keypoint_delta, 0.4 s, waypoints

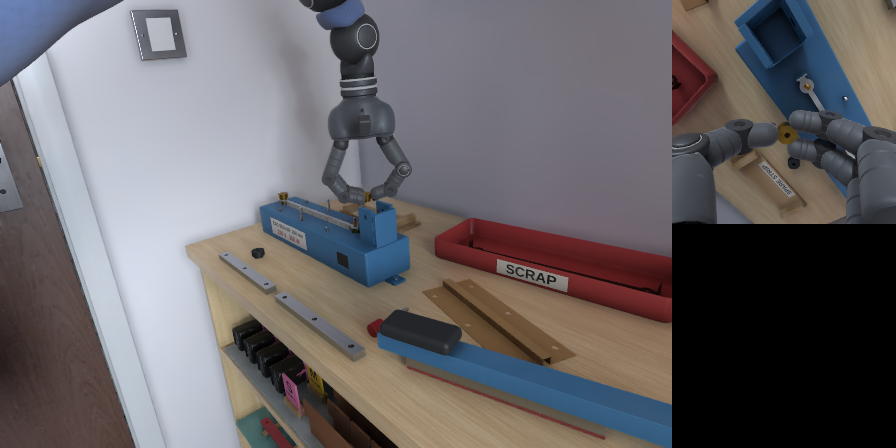R 33 236 746, 0 100 0, -100 0 5, 8, tips 0 -17 158, 15 14 160, -15 14 160. Camera 339, -3 35 94, 100 10 0

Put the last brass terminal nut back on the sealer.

R479511461488501504506500493t500503499i500497498m500499499
